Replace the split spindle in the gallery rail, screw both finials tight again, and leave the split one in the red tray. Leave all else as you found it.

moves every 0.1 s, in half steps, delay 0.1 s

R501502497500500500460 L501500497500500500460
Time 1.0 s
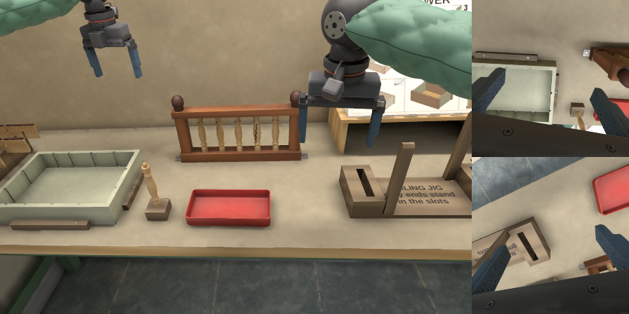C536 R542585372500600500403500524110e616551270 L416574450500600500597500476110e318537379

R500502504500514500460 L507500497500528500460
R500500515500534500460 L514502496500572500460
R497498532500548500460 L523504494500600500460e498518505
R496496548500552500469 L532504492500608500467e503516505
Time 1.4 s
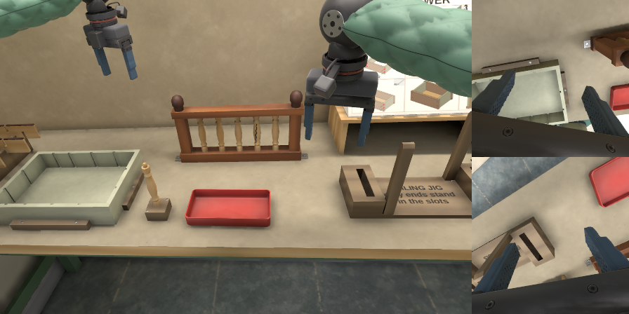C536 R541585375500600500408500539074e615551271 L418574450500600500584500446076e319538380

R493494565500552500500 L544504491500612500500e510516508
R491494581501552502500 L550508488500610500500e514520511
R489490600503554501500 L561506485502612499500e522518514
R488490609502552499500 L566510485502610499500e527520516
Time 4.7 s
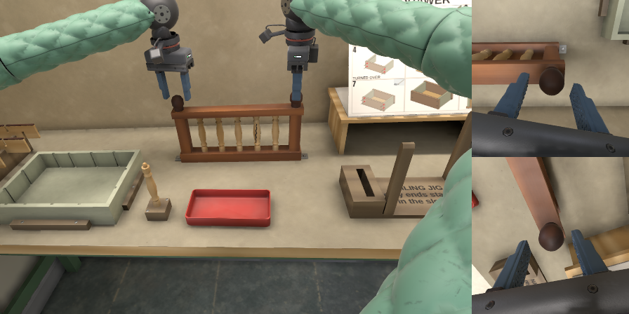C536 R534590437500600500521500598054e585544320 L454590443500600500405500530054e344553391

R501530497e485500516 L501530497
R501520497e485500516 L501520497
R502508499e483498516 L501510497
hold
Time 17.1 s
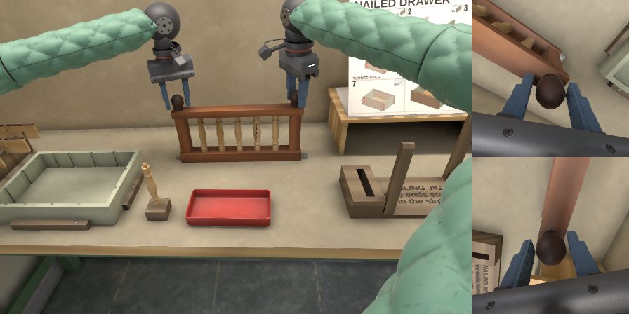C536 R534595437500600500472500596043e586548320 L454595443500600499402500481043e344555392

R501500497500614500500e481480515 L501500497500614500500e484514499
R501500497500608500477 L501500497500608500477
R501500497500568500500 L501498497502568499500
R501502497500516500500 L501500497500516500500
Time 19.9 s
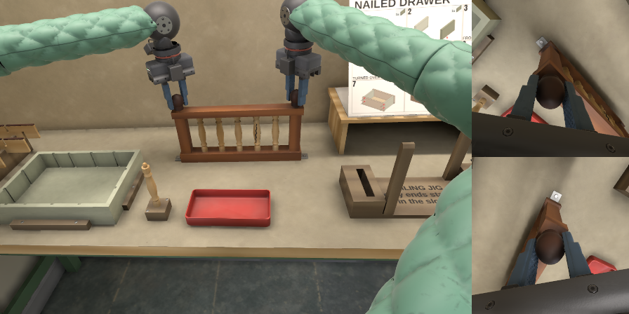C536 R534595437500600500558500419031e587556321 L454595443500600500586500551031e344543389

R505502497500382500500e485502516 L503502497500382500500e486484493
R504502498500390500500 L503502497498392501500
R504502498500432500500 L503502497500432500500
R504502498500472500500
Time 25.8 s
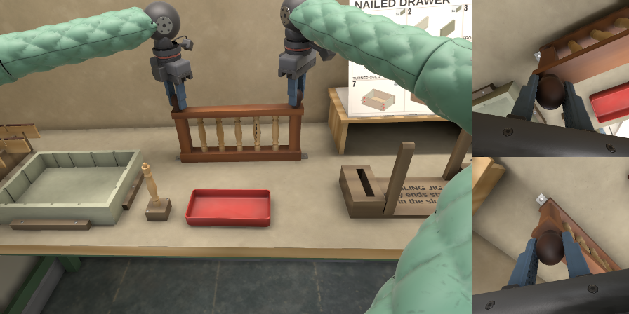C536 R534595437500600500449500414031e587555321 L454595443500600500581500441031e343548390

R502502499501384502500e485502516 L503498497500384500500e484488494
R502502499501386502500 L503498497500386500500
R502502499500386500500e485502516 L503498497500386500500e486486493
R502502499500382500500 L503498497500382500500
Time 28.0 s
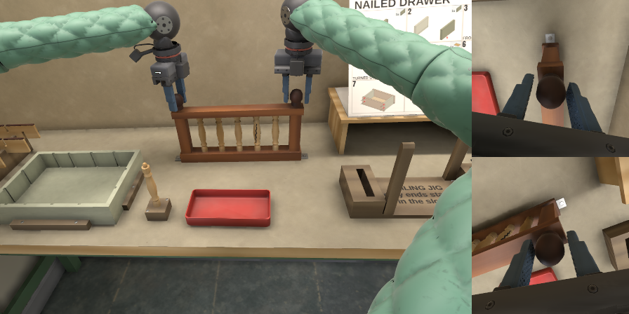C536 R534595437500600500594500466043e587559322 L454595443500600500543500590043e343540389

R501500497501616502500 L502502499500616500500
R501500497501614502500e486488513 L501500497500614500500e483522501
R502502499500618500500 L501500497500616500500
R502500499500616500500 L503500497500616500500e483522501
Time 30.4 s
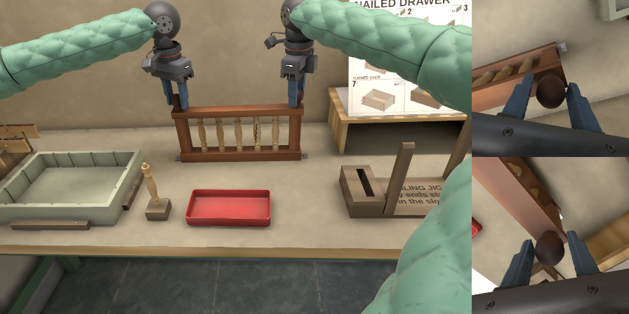C536 R534595437500600500550500587043e586549321 L454595443500600500418500558043e344557392

R504500498500456500500 L501500497501456502500
R502500499502410499500e485504516 L503500497501410502500e483500497
R502500499500388500500 L503500497500390500500
R502500499500382500500e486506517 L503500497501384502500e484496494
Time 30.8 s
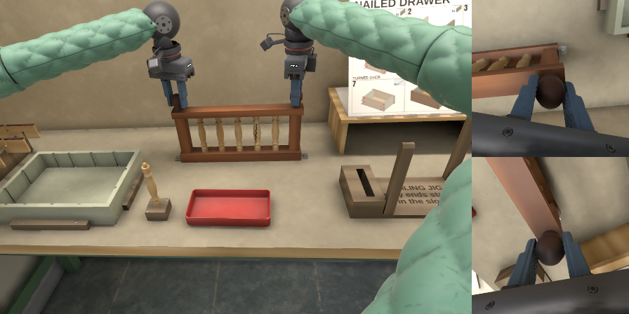C536 R534595437500600500522500597031e586549321 L454595443500600500405500531031e344557392

R502500499501382502500 L503500497501382502500
R504500498500384500500e485506516 L503500497500384500500e482492495
R502500499500384500500 L503500497501384502500
R502500499501384502500e485504516 L503500497501384502500e485492496
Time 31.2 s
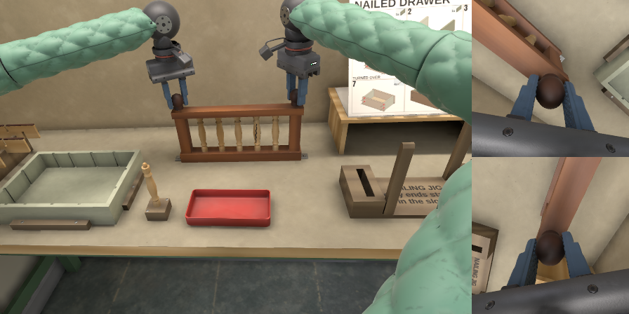C536 R534595437500600500451500587031e587551321 L454595443500600500409500459031e343555391

R502498499500384500500 L503500497500384500500
R504498498502384499500 L503500497500386500500e482492495
R502498499501384502500 L501500497498386501500
R504498498500384500500e486502513 L503500497500386500500
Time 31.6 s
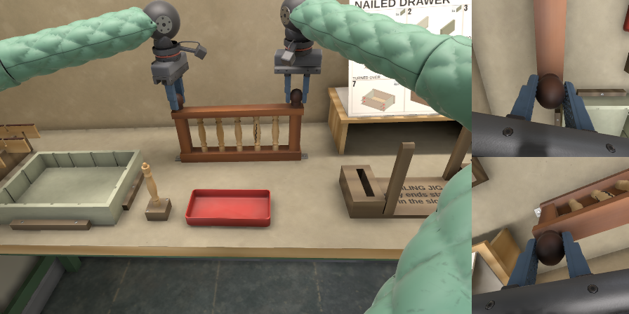C536 R534595437500600500401500512031e587554321 L454595443500600500479500402031e343552391

R504498498502382499500 L503500497500382500500
R504498498500382500500e485500516 L503498497498382501500e484492494
R504498498501386502500 L503498497498384501500
R504498498503386501500e485502516 L503498497500386500500e482492495
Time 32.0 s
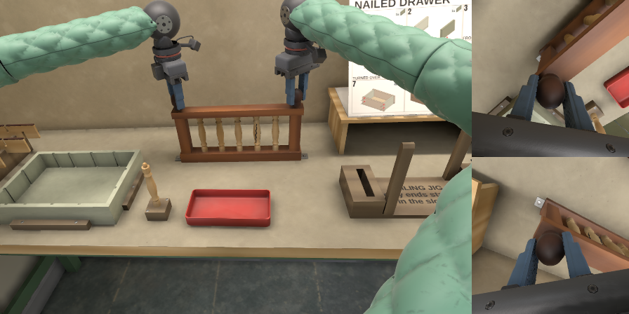C536 R534595437500600500426500433031e587555321 L454595443500600500560500420031e343550391

R504498498500386500500 L503498497500386500500
R502498499500384500500e484500518 L503498497500386500500e483488492
R502498499500384500500 L503498497500386500500
R504498498500382500500e483500516 L503498497500382500500e484488494
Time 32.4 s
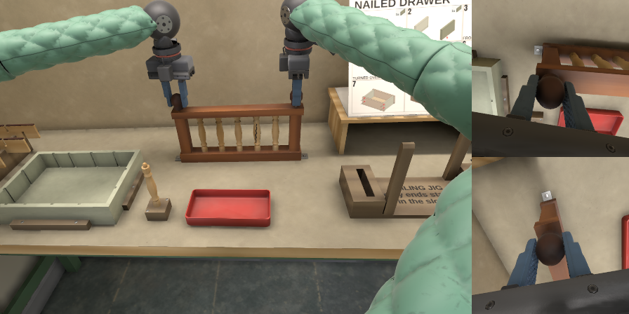C536 R534595437500600500499500400031e587557322 L454595443500600500599500489031e343547390

R504498498501384502500 L503498497500384500500
R504498498500384500500e483500516 L503498497500384500500e484488494
R504498498502386499500 L503498497500386500500
R504498498502386499500e483500516 L503498497500386500500e486486493
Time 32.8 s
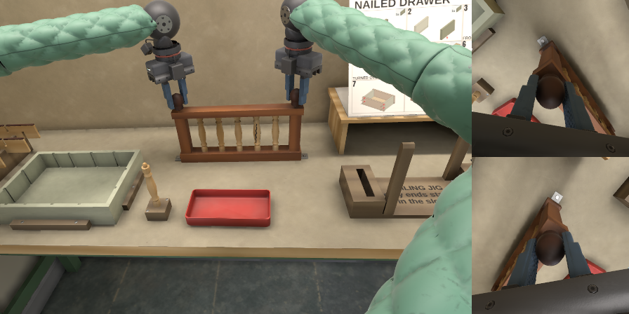C536 R534595437500600500567500426031e587558322 L454594443500600500580500559031e343543389

R504498498500384500500 L503498497500384500500
R502496499500392500500e482496517 L503498497500392500500
R502496499500430500500 L503494497500430500500
R501494497 L503492497500474500500
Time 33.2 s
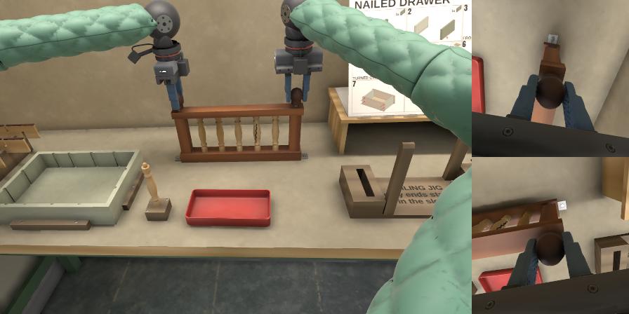C536 R534594437500600500600500504031e587559322 L454594443500600500506500600031e344539388

L503494497
R503498497 L501498497500500500500
L500500500
R502500499500498500500
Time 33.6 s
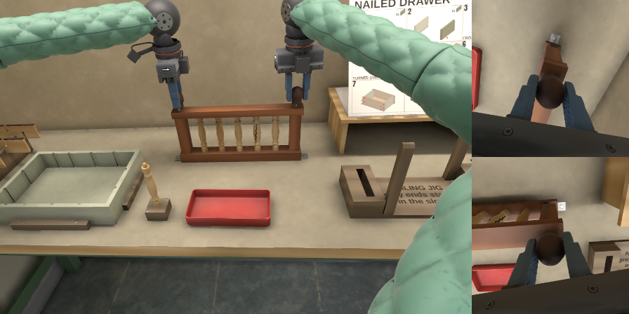C536 R534593437500600500600500508031e587559322 L454593443500600500501500600031e344538388

hold
R501502497
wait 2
R501500497
L501498497
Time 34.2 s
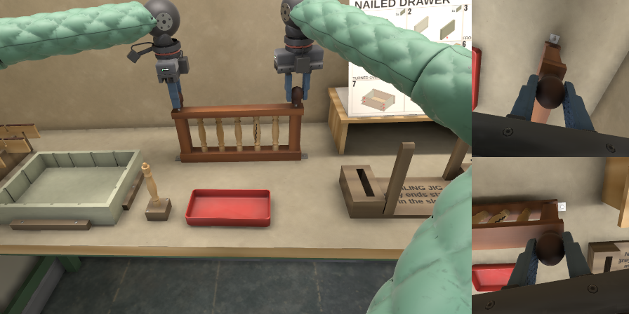C536 R534593437500600500600500509031e587559322 L454593443500600500501500600031e344538388

R501500497
hold
hold
R501492497 L503494497
R500484496501504502500 L501486497
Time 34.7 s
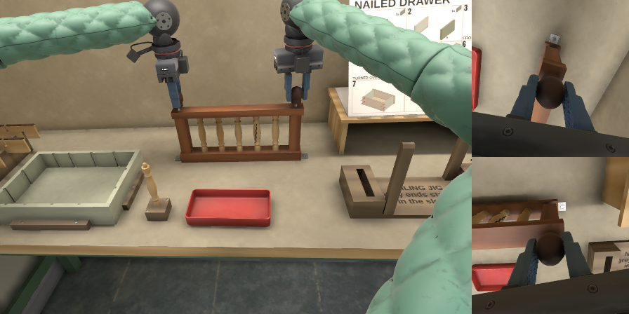C536 R534593437500600500600500509031e587559322 L454593443500600500501500600031e344538388

R499478487501518502500 L494480501500498500500
R495478476500532500500 L486482504e472496493
R491486460500540500500 L474492510500496500500e465498492
R483500444500542500500 L464504517500496500500
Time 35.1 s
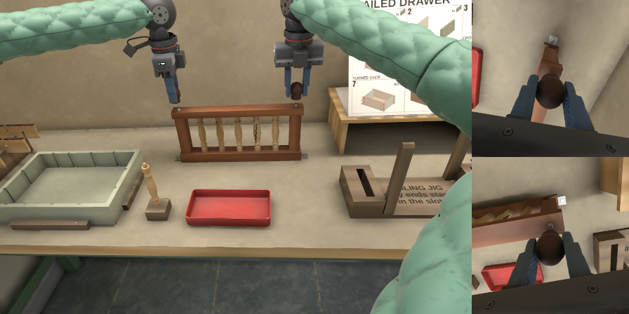C536 R533589435500600500600500497031e588557321 L453590443500600500500500600031e343537387

R481518430500542500500 L449518523500496500500
R480530428500540500500e521504475 L438526528500496500500
R481548434498540501500e519510478 L431540532500496500500
R484564446498540501500e512518488 L433550531500496500500
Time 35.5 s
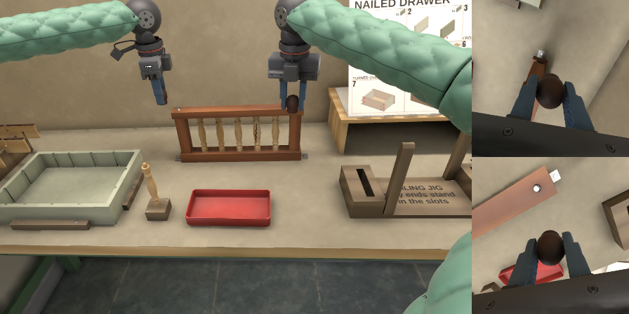C536 R529593420500600501593500464031e594558313 L440593449500600500496500600031e336539386

R491580460498542501500e508528494 L440562528501496502500
R494586472501542502500e505530497 L449574523501496502500
R497588479501542502500 L462582518
R498586486500540500500 L473586513500496500500
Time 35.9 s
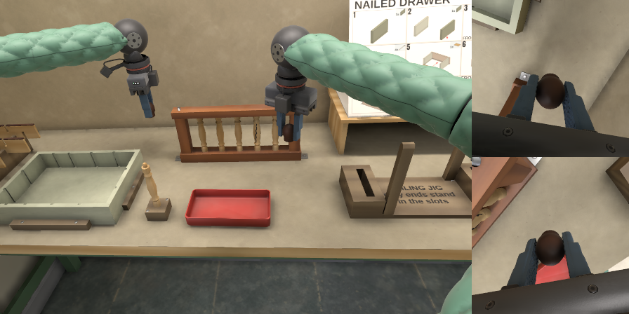C536 R526609413500600500578500438031e599564308 L428607455500600500494500600031e328545385

R498588490500542500500 L479592507e473546499
R499586494500542500500 L486592504502496499500e478542499
R502580495500542500500 L494584501502496499500e479540498
R501568497500538500500 L497572499e487538501
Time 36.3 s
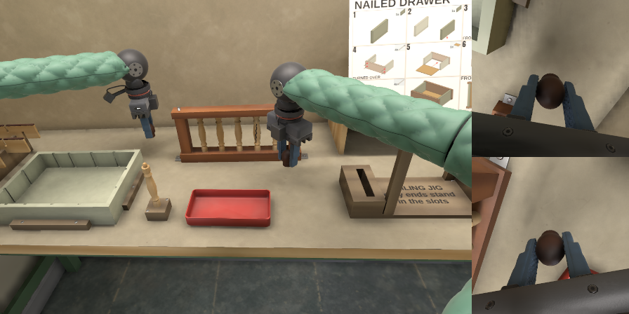C536 R526627411500600500556500417031e600572307 L424626457500600500491500600031e325554386

R502558499500524500500 L499562498500498500500
R501548497 L502548499
R501528497 L502526499
hold
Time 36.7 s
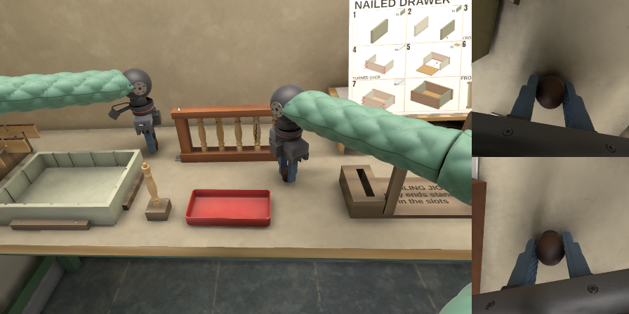C536 R525638411500600500543500410031e600577307 L424638458500600500490500599031e325560387

L501502497
hold
R502504499
hold
R502504499502500499519 L501502497500500500519
hold
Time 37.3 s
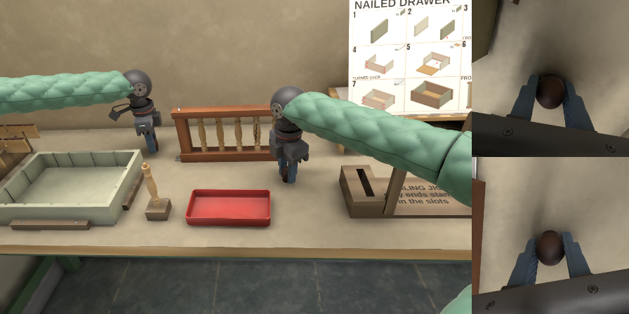C536 R525638411500600500543500410031e600578307 L424638457500600500490500599031e325560387

hold
hold
hold
hold
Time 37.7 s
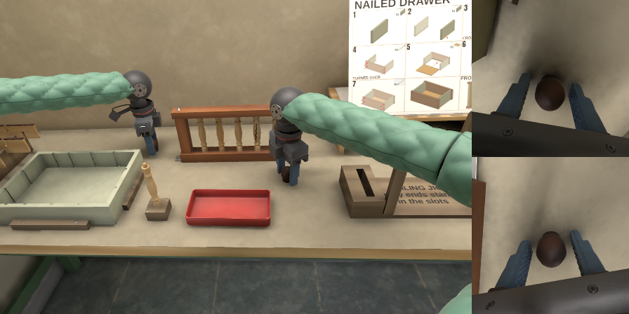C536 R525639412500600500543500410050e600578307 L424639458500600500490500599050e324560387

R501478497 L503478497
R501442497e490466516 L502442499e488500497
R501412497501504502506e490454516 L503426497500510504486e492470493
R501402497501512502500e488452517 L502444490500530509500e503466497
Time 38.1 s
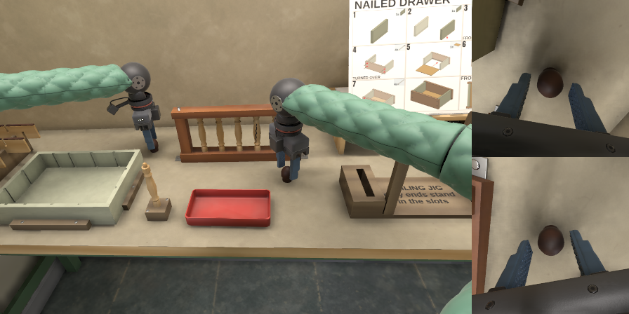C536 R526631412500600501543500410050e600575307 L424631458500600500490500600050e324559387

R499404498500516500500e483456521 L506462484500544513500e503476497
R497404503498518501500e479454525 L507470481500548515500e501484497
R491408509498518501500e473454532 L508468479502546514500e495480494
R484410514500518500500e467454537 L511464471504546514500e493480494
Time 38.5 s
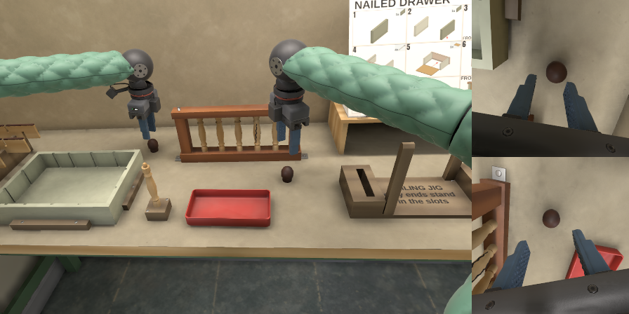C536 R525611412499600500532500405056e599566307 L425623455491600502521500598036e327552386

R472412521500518500500e458454548 L516456464506548513500e490474492
R464420532500518500500e447456557 L518450459506548513500e489468490
R451436542500518500500e437462569 L523448454506548513500
R442458551500518500500e426470578 L524446452507548510500
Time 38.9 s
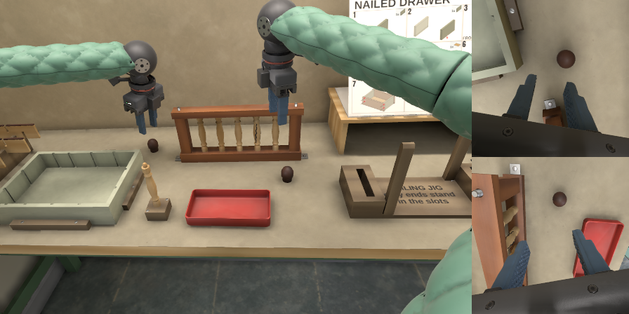C536 R518593418500600500520500402056e594557314 L427613447484598510553500585036e328545385

R433476560500518500500e419476581 L527444448507548510500
R429492561502516499500e414482581 L526444446509546509500
R433502560502516499500e414488577 L527448448510546508500
R439508554503518501500e421494567 L527450453512548508500
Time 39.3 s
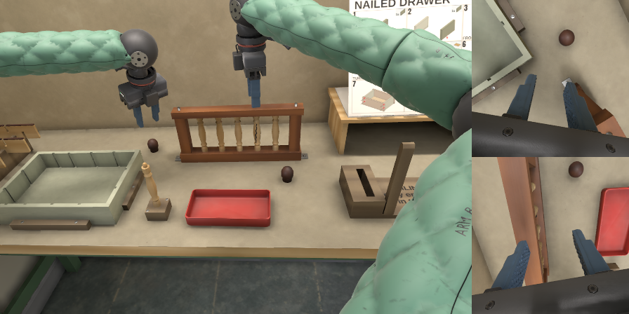C536 R504588431500600500507500400056e581553327 L433602437483596522579500561036e328537383

R451516542501518502500e431498556 L525456458512548508500
R467524528500518500500 L523462463512548508500
R483536516502514499500 L521466468511546506500
R494552505 L521472473512546503500
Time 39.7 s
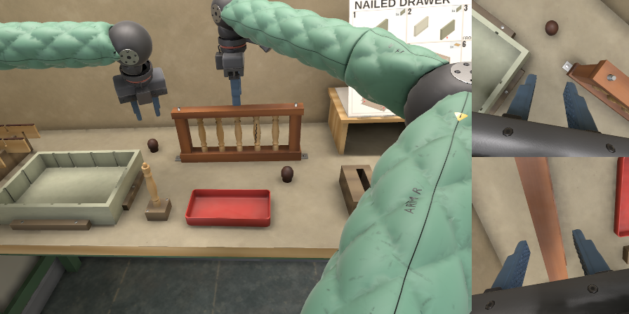C536 R495591439500600500495500400056e571553336 L437594430487593535594500535036e326531380

R502556499 L517478479513548500500
R503546497 L513484485513548500500e442510478
R501526497 L509490491510536502500
R499516498 L505496496504518500500
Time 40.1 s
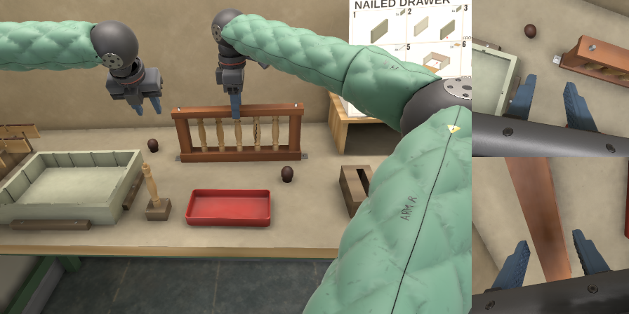C536 R494602440500600501493501400056e571558337 L440588425501588547600500497036e320530378

R502508499500500500464
L502502499500500500500
hold
R501500497
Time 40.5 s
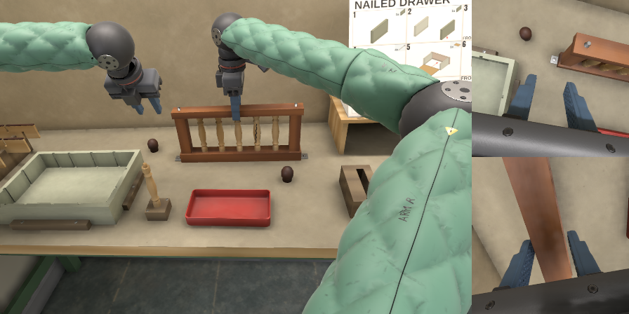C536 R494603440500600500493500400034e571559337 L440588425503588548600500492036e319530377

hold
hold
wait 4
R502498499
hold
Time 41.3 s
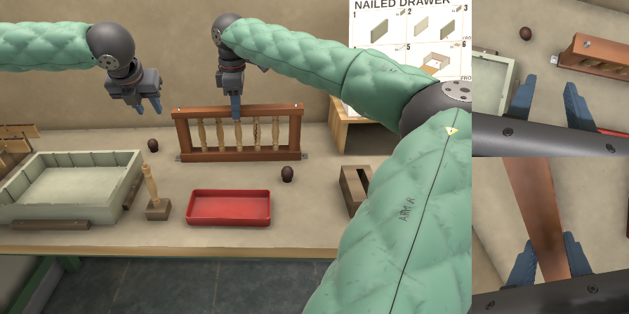C536 R494603440500600500493501400033e571559337 L440588425503588548600500493036e319530377

hold
hold
R501480497
R501460497e475476514
R501444497e475466512
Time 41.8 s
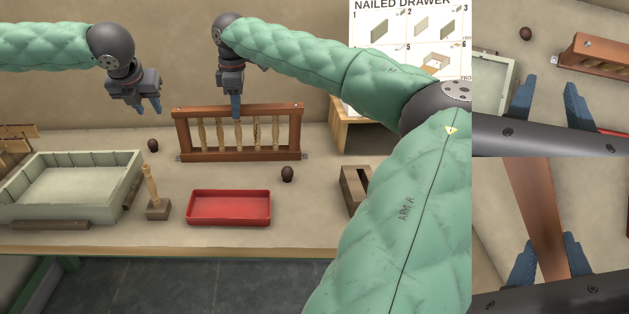C536 R494602440500600500493500400033e571559337 L440588425503588547600500493036e319530377

R505444496e472466515 L501500497
R511450495
R519468493 L504502498502500499500
R533476491 L512504501506500499500
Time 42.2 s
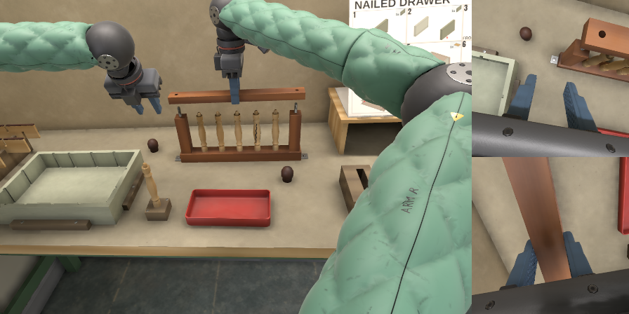C536 R495591440500600501493501400033e570553336 L440588425503588548600500493036e319530377

R544480486 L522506501511500499500
R558478482 L537510503513500500500
R567478478e515486484 L549514502515500500500
R581478476e522486477 L565522503515500500500e532508516
